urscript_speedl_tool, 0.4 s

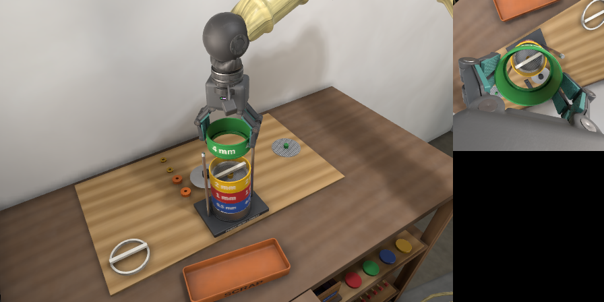R -7 480 607, 0 100 0, -97 0 24, 102. Base. Camera 748, -2 65 76, 100 3 0

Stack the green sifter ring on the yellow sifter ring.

speedl(in_tool([0.001, 0.000, 0.132, 0.00, 0.00, 0.00]), a=5)
rq_move(46)
set_base([0.000, 0.000, 0.000])
